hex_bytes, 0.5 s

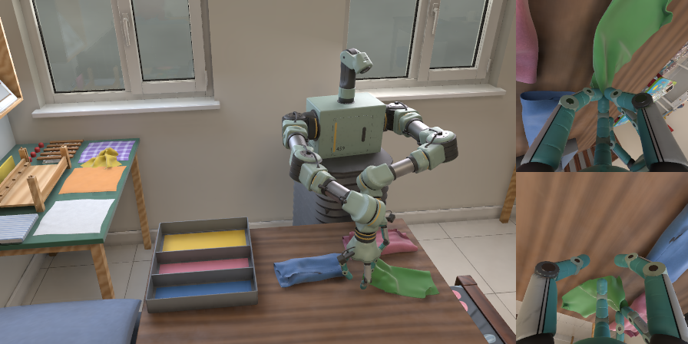R 288 889 1000, 0 100 0, -11 0 99, 42, tips 0 -29 147, 25 15 147, -25 15 147. L 348 889 1109, -3 85 -53, 87 -24 -43, 3, tips 0 13 146, 7 -4 147, -8 -2 147. Base. Camera 973, -1 47 88, 100 2 0

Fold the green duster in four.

81F7F8800800800800B438008008008008008008008008007C185D80C8037F27BAFFF800800800800800800800800800800800800
